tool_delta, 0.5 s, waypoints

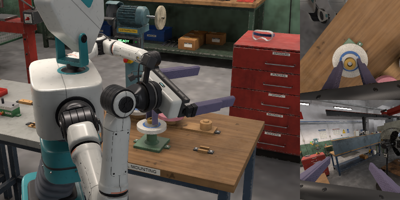R 145 360 994, 83 7 55, 51 28 -81, 128. L 1 745 1651, 0 100 0, -44 0 90, 46. Base. Camera 864, 0 37 93, 100 1 0

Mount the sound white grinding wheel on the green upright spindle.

R500500500 L500500500500500382500 B500500500
